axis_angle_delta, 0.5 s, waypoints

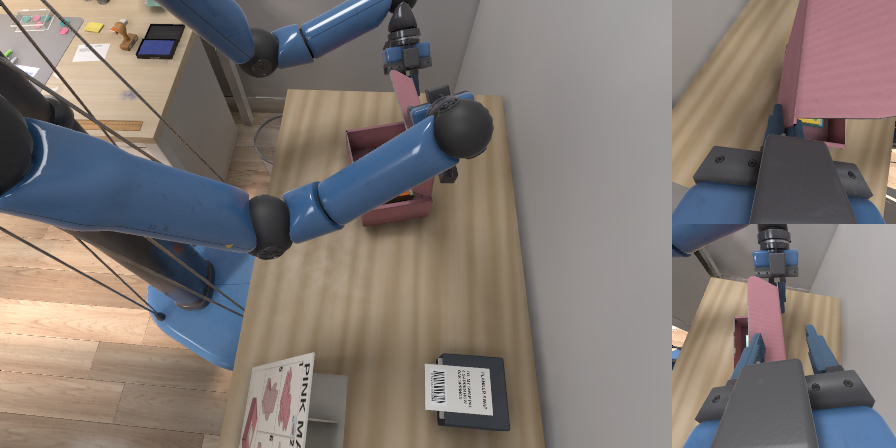R 580 67 1024, 1 76 -65, 97 16 20, 59. L 570 191 900, 11 -71 -69, -99 -14 -1, 8. Base. Camera 430 -447 1591, -4 45 -89, 100 -1 -5

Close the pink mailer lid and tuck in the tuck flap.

right position: -0.6 0.0 -5.2; rotation: -0.26 0.97 0.03 3.5; gripper: 6.0
left position: 0.1 0.0 -0.1; rotation: 0.10 0.85 0.51 1.0; gripper: 0.0
base: 0.0 0.0 0.0
